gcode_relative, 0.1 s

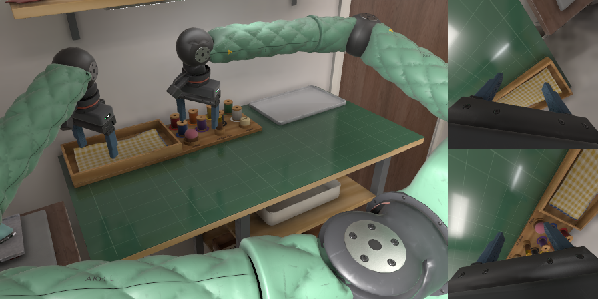R 683 198 123, 17 -4 -99, 77 63 10, 83. L 687 465 123, 16 -5 -99, 79 60 10, 82. Base. Camera -142 564 574, 75 -40 -52, -49 -87 -4

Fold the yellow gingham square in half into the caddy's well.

T1 G91 G1 X-13.0 Y-7.6 Z1.2 A-0.6 B-0.2 C3.9 S89.5
T2 G91 G1 X-13.2 Y-1.7 Z1.3 A-1.2 B0.1 C3.5 S89.3
